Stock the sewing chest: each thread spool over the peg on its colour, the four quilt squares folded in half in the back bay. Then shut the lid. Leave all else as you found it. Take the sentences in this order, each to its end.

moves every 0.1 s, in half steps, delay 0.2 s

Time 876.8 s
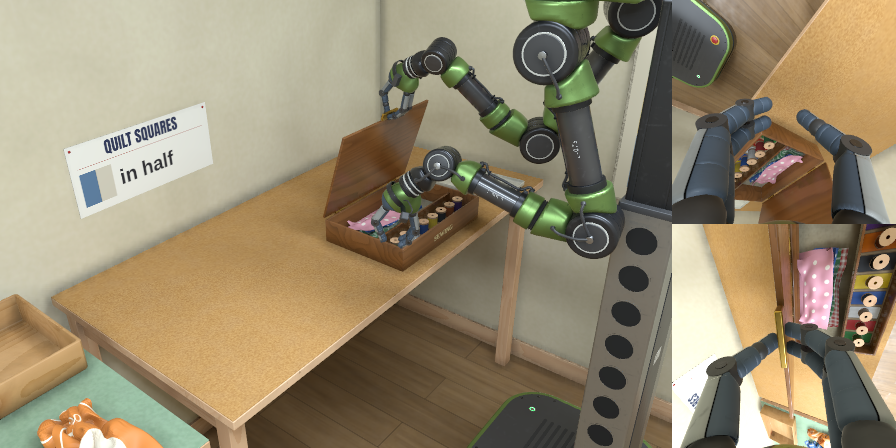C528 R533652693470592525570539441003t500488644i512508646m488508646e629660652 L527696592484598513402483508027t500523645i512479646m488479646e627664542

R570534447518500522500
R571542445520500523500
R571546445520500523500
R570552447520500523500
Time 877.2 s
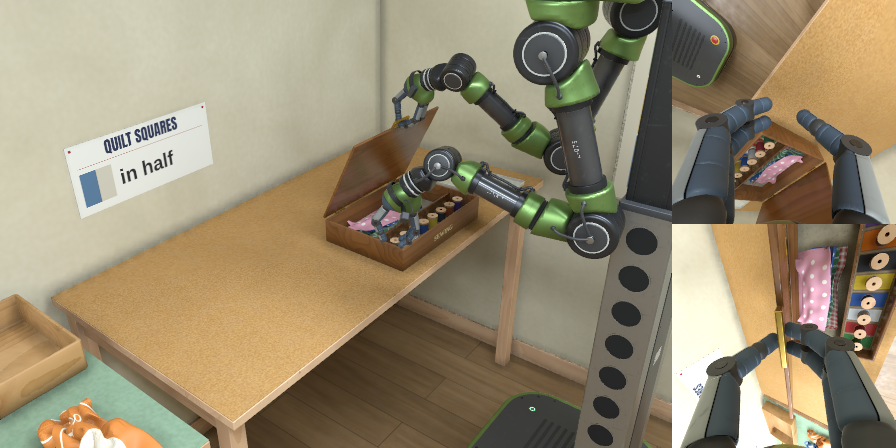C528 R541656686462586532566550444003t500488644i512508646m488508646e644667647 L527696592484598513402483508027t500523645i512479646m488479646e627664542

R568556448520500523500
R567562450520500523500t500514494i500487494m500487494
R563566452520500523500
R560570455520500523500
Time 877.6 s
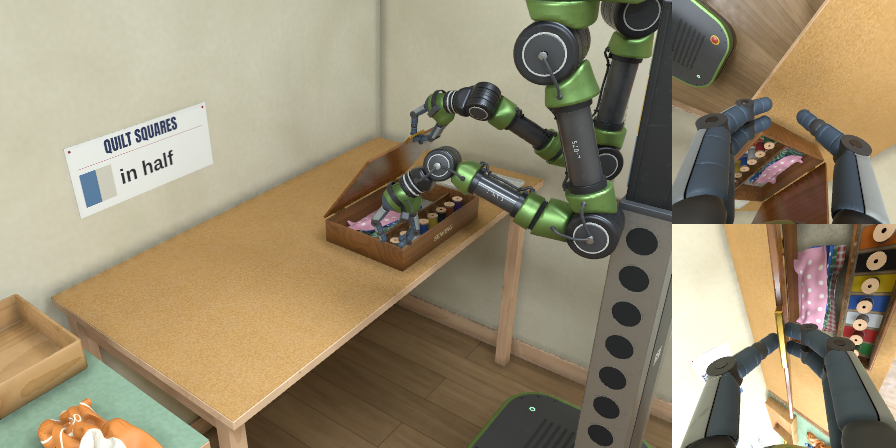C528 R551664678451577541558564450003t500488644i512508646m488508646e667670643 L527696592484598513402483508027t500523645i512479646m488479646e626665542

R557574457521500522500
R555580460521500522500
R550582462521498522500
R545580468520498523500
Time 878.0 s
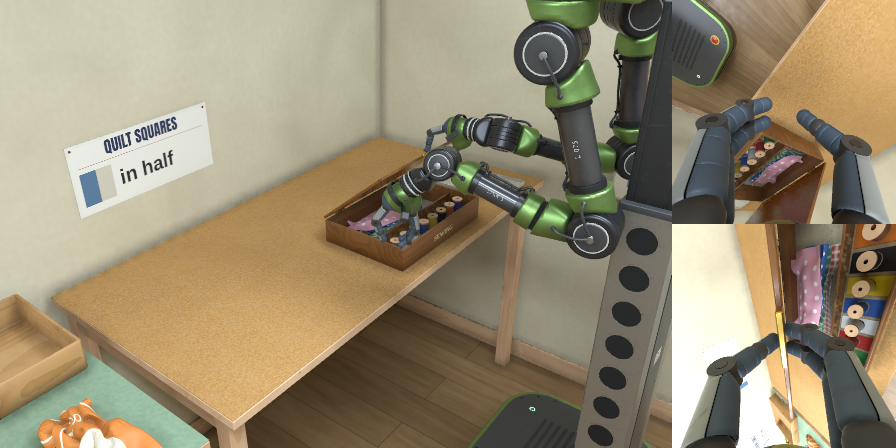C528 R559675671442565549549576457003t500488644i512508646m488508646e685669644 L527696592484598513402483508027t500523645i512479646m488479646e626665542

R541578472518498522500
R536578476517500520500
R533578479517500520500
R530578481515500519500
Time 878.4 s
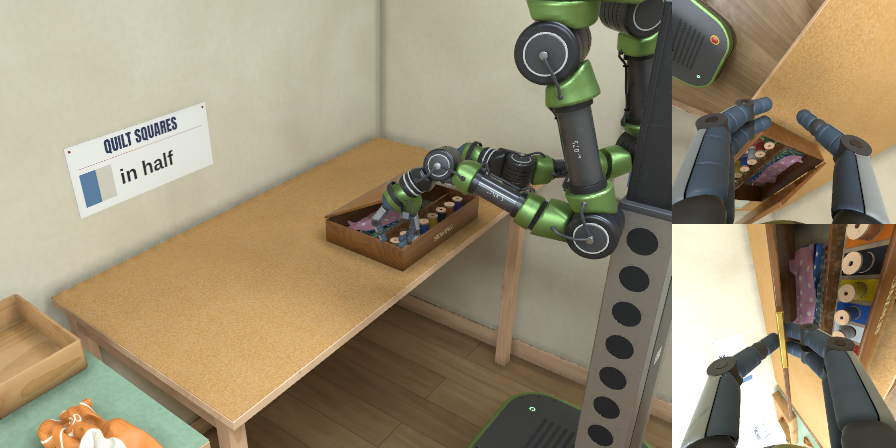C528 R566687666435552555540585467003t500488644i512508646m488508646e693667648 L527696592484598513402483508027t500523645i512479646m488479646e626665542

R528576484516500518500
R522572488515502516500
R521568489513502515500
R518562492512500514500
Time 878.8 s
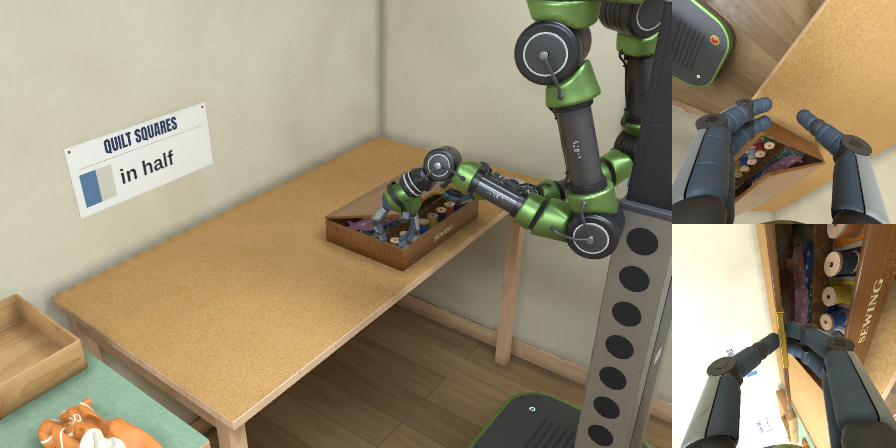C528 R570699662430540559530592474003t500488644i512508646m488508646e693667650 L527696592484598513402483508027t500523645i512479646m488479646e626665542

R515558495511500512500
R513550498509500511500
R510542498508502510500
R508528500
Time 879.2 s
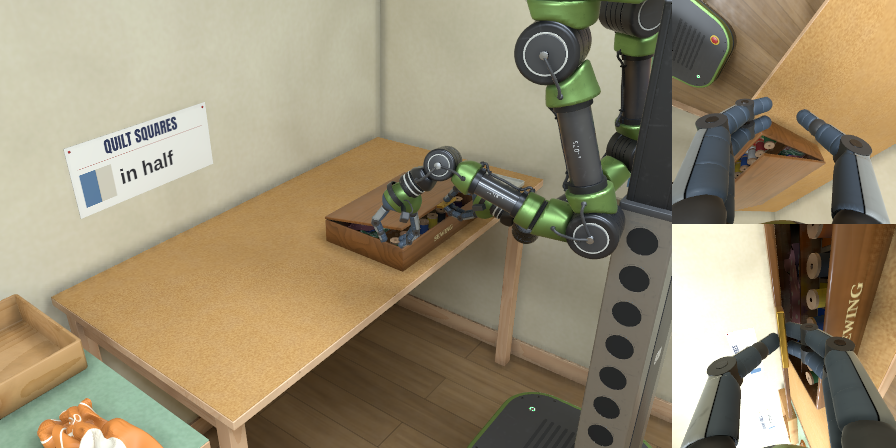C528 R572709661427529561523596481002t500488644i512508647m488508646e688668649 L527696592484598513402483508027t500523645i512479646m488479646e626665542

hold
hold
hold
hold
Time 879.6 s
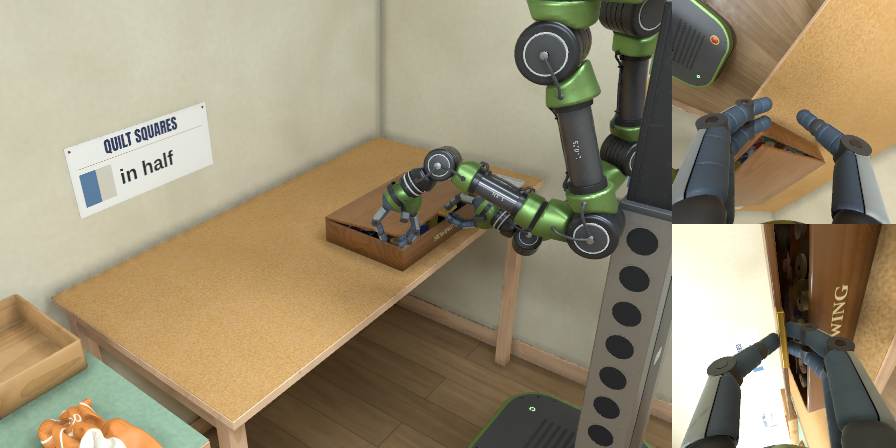C528 R572714660426524562518597484002t500489644i512508647m488508647e683669648 L527696592484598513402483508027t500523645i512479646m488479646e626665542

R506504503t500512495i500486493m500486493
R506508503501500501500
R507514501
R507518501503500503500
R507522501503502503500
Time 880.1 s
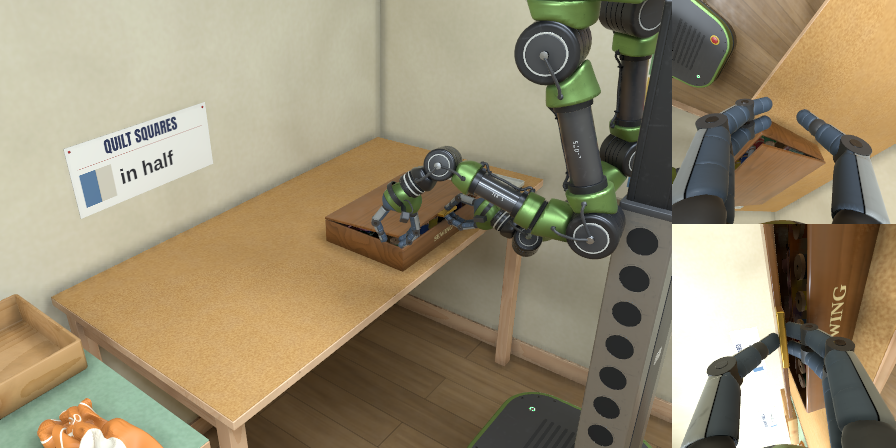C528 R572715660426524562518597484002t500488644i512508646m488508646e683669648 L527696592484598513402483508027t500523645i512479646m488479646e626665542

R507524501503502503500
R507524501504502504500
R507524501
R507522501504500504500
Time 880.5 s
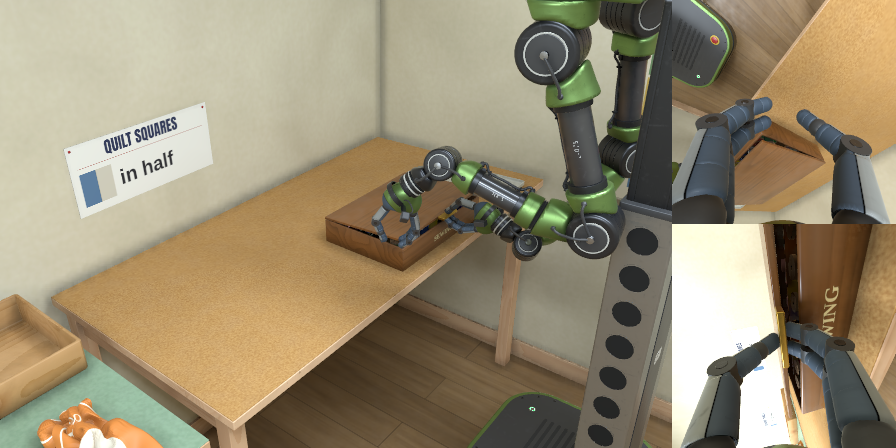C528 R572717660425522563516598486002t500488644i512508646m488508646e681669647 L527696592484598513402483508027t500523645i512479646m488479646e626665542

R507522501
R507520501503502503500
R507516501
R507510501501502501500
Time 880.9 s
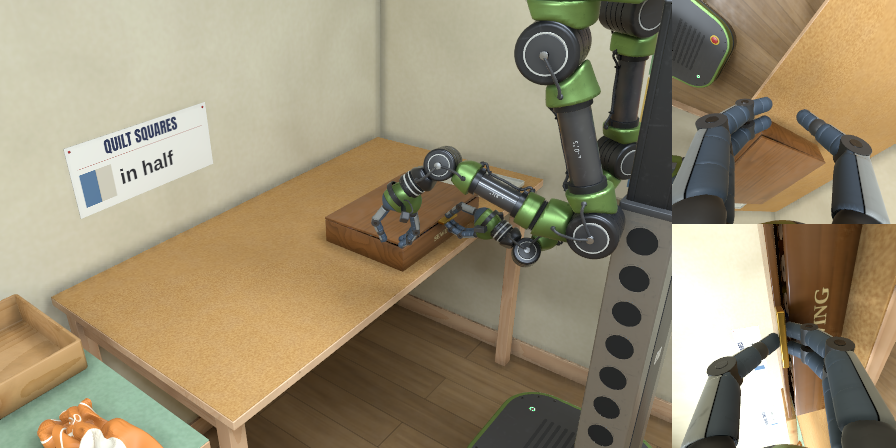C528 R572721660424518563514598488002t500488644i512508647m488508646e677670645 L527696592484598513402483508027t500523645i512479646m488479646e626665542

hold
hold
hold
R507508501
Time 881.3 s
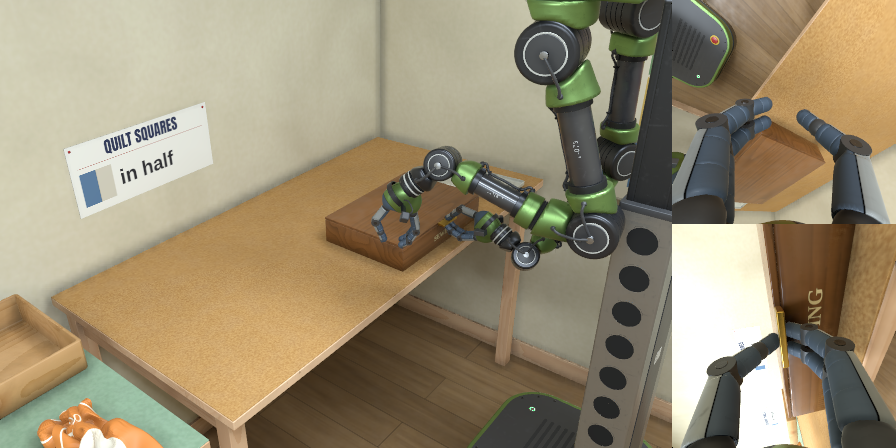C528 R573722660424517563513599489002t500488644i512508646m488508646e675670645 L527696592484598513402483508027t500523645i512479646m488479646e626665542

R507512501
R507514501
R506516503
R506514503t500515494i500489495m500489494
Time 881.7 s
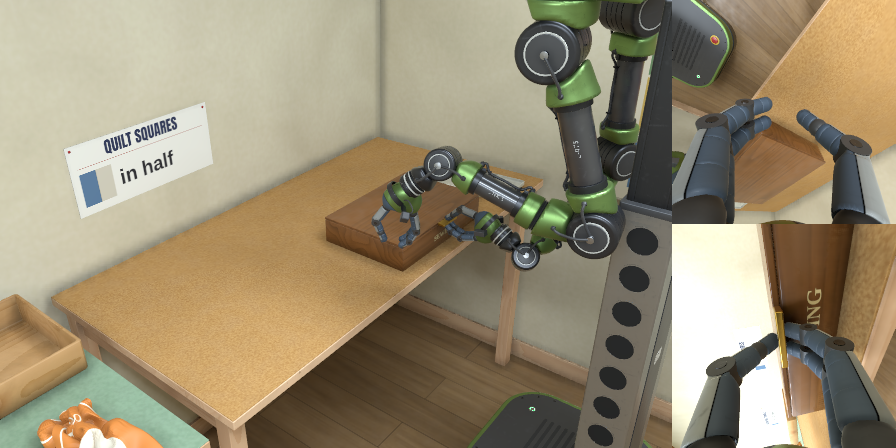C528 R573723660424517563513599489003t500487645i512506646m488506646e674670644 L527696592484598513402483508027t500523645i512479646m488479646e626665542

hold
Ri500492496m500491495
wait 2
Rt500509497i500496498m500496498
R504508504t500501500i500499500m500499500
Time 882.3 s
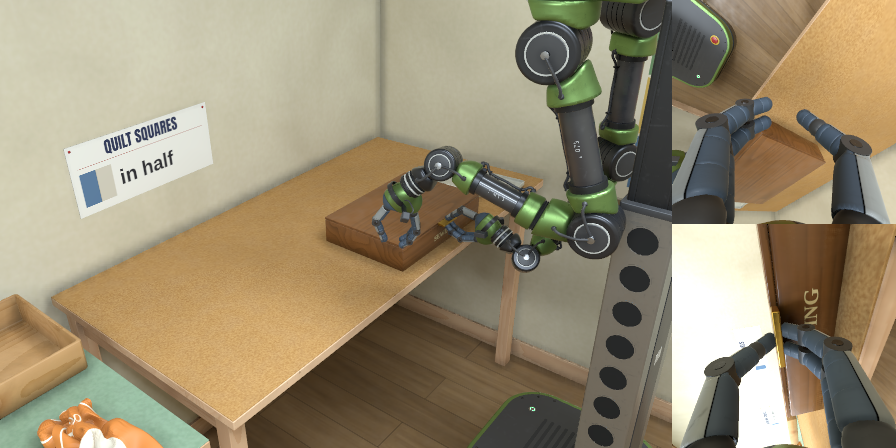C528 R573723659424516563512599490003t500484646i512504645m488504645e673670644 L527696592484598513402482508027t500523645i512479646m488479646e626665542

R504504504t500499500i500502500m500502500
R503500506t500498499i500503500m500503500
R502496504t500498499i500505500m500505500
R502496504t500493500i500513501m500512501
R501496501t500489500i500516501m500516501
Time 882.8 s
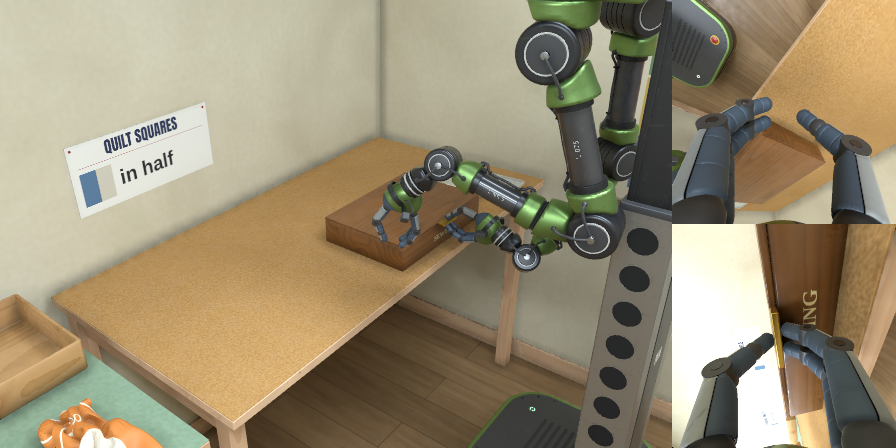C528 R573723660425517563513599489008t500481646i512506645m488506645e674670644 L527696592484598513402483508027t500523645i512479646m488479646e626665542

Rt500494500i500514501m500514501
Rt500499500
Rm500504501
hold
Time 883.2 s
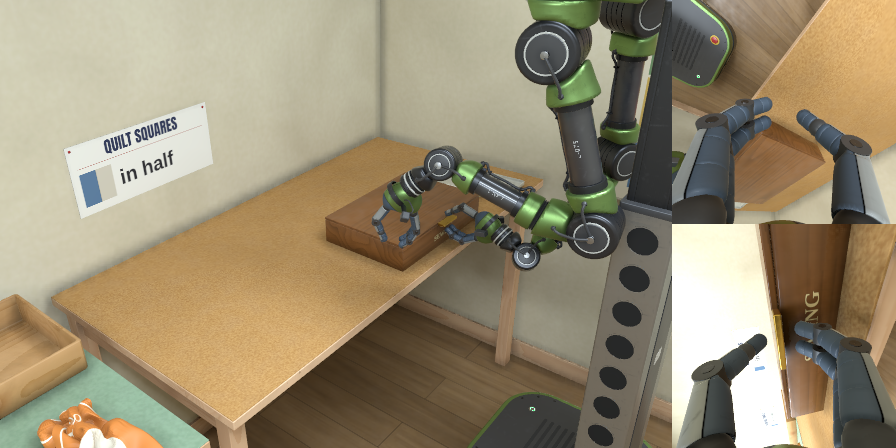C528 R573723660425517564513598489032t500472646i512522646m488522646e675670644 L527696592484598513402482508027t500523645i512479646m488479646e626665542

Ri500501500
hold
hold
R500502500
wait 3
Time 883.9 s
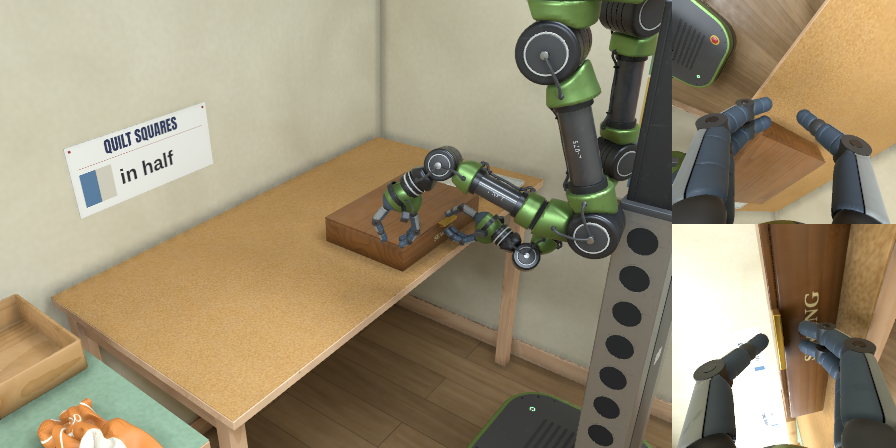C528 R573723660425517564513598489033t500474646i512524647m488524647e674670644 L527696592484598513402482508027t500523645i512479646m488479646e626665542

hold
R508498491t500492500i500508500m500509500 Lt500509500i500491500m500491500
R518498484499500499500t500484500i500517500m500517500 Lt500517500i500482500m500482500
R530498473497500497500t500477500i500524500m500524500 Lt500524500i500476500m500476500
R539498468496500496500t500478500i500523500m500523500 Lt500525500i500474500m500475500
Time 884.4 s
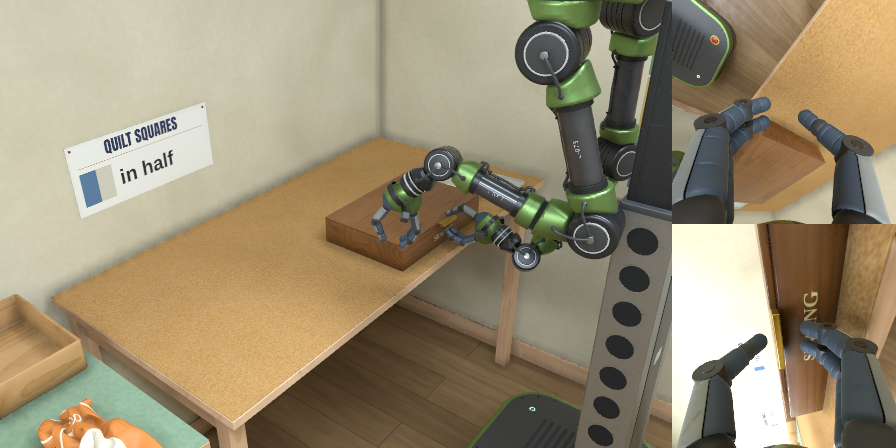C528 R573723660425517564513598489041t500470646i512528647m488528647e674670644 L527696592484598513402483508035t500527645i512475647m488475646e626665542

R539496468494500495500 Li500482500m500482500
R537492474494500492500
R532482486489500488500
R528470493486500482500
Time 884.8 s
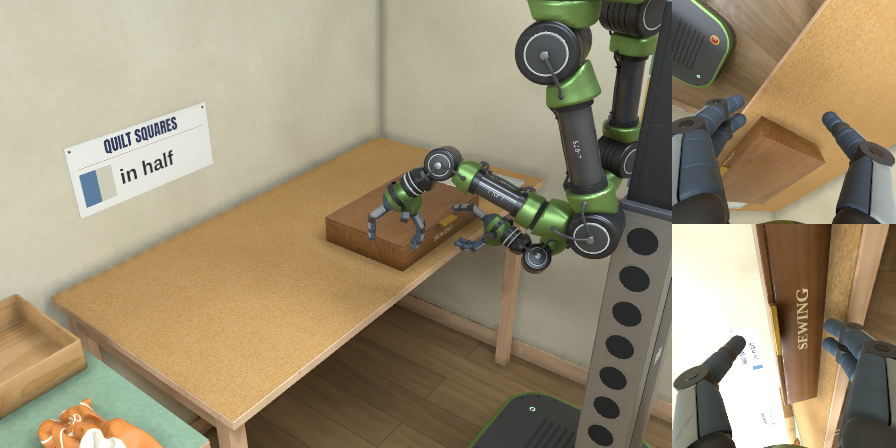C528 R579723655425521563516598486089t500447646i512552647m488553647e678670647 L527696592484598513402483508088t500554646i512448647m488448647e626665542

R527454500482500478500
R527444503480500477500
R529438507480500477500
R529438507480500477500
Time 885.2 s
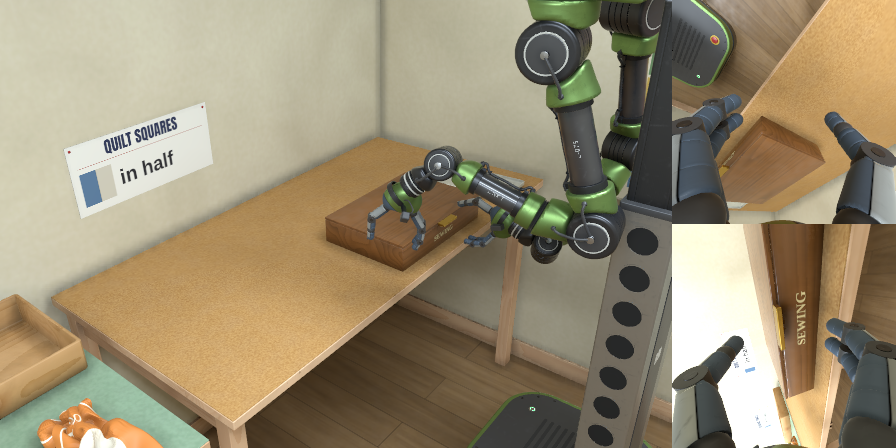C528 R584718654428533561525594479091t500445646i512554647m488554647e686668653 L527696592484598513402483508092t500555645i512446647m488446647e626665542

R527440509482498478500
R526444507482498478500
R526446510482500478500
R526446510482500478500
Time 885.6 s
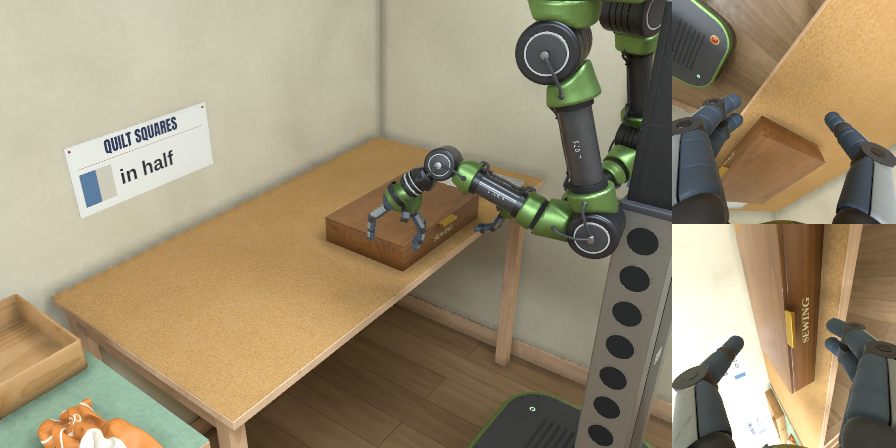C528 R588709655434549557537587469091t500445646i512554647m488554647e697664661 L527696592484598513402482508092t500555645i512446647m488446647e626665542

R526448513479500478500
R526450513481500480500
R523456510484500482500
R517464508488500486500
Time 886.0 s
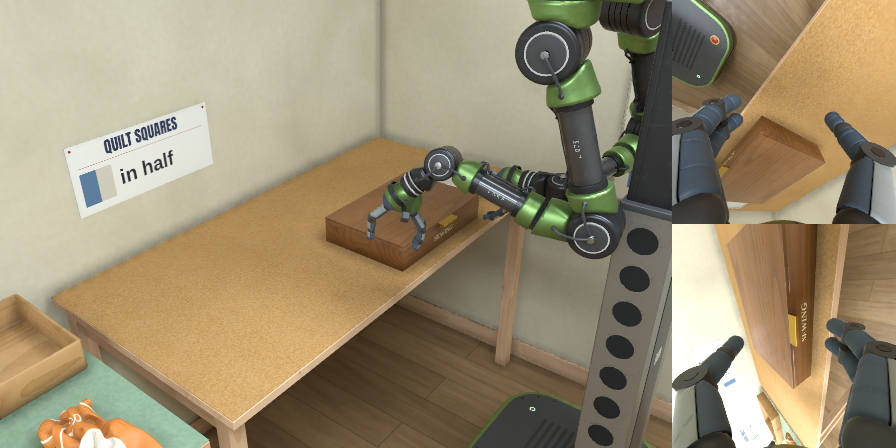C528 R592701657441563551548578460091t500445646i512554647m488554647e705661664 L527696592484598513402482508092t500555645i512446647m488446647e626665542

R510478504492500490500
hold
hold
R500498500
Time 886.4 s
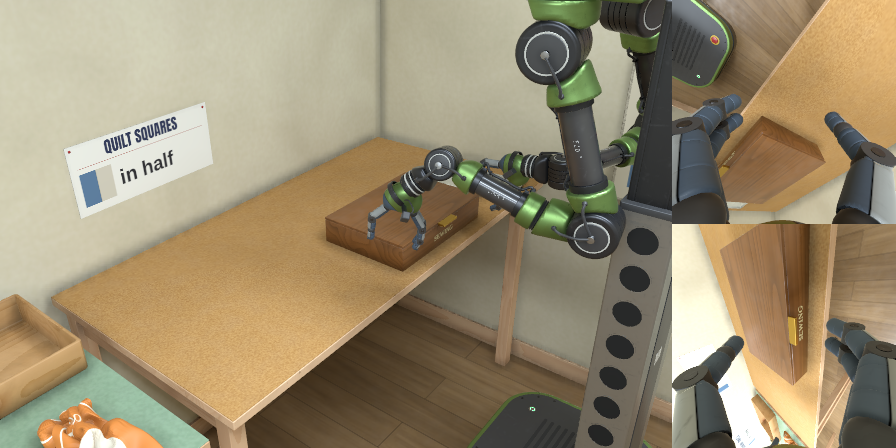C528 R595696658446570546554571454091t500445646i512554647m488554647e710658664 L527696592484598513402482508092t500555645i512446647m488446647e626665542

hold
hold
hold
hold
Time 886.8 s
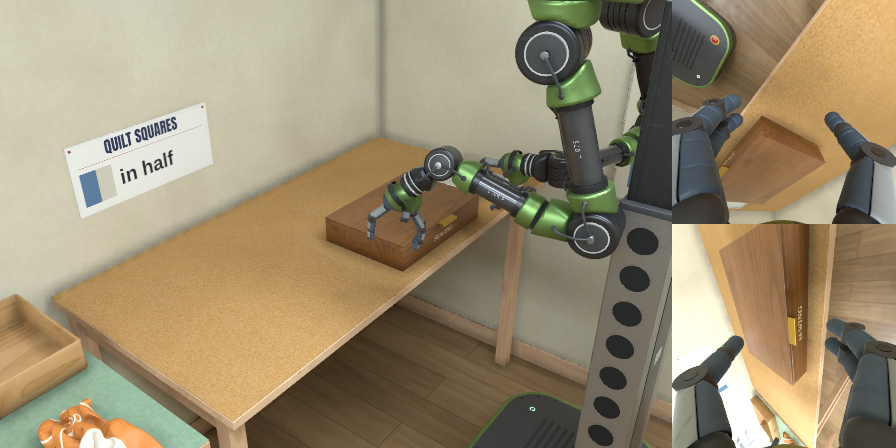C528 R595696658446571546554571454091t500445646i512554647m488554647e710658664 L527696592484598513402482508092t500555645i512446647m488446647e626665542

hold
L499500499
hold
hold
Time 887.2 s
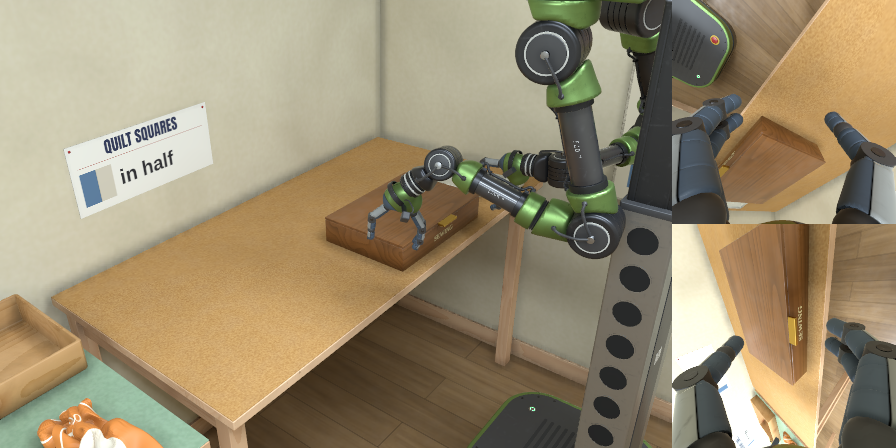C528 R595696658446571546554571454091t500445646i512554647m488554647e710658664 L527696592484598513402482508092t500555645i512446647m488446647e626665542

hold
L501500499
done
